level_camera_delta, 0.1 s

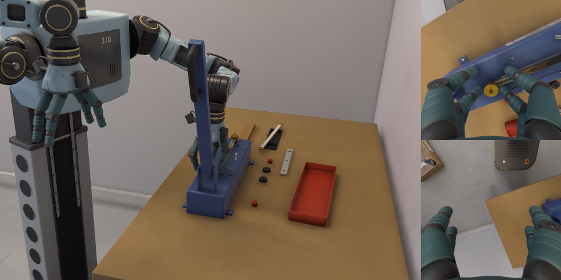R -270 336 854, 0 100 0, 57 0 82, 112, tips 19 -66 131, 19 66 131, -19 66 131, -19 -66 131. L 12 538 1122, -5 100 4, 65 0 76, 39, tips 19 28 131, 19 -28 131, -19 -20 133, -19 21 133. Base. Camera 640, 1 38 92, 100 -3 0

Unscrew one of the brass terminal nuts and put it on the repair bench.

R500500500500500500500 L510500506500571500497t500499500i500501500m500492499r500507499 B500500500
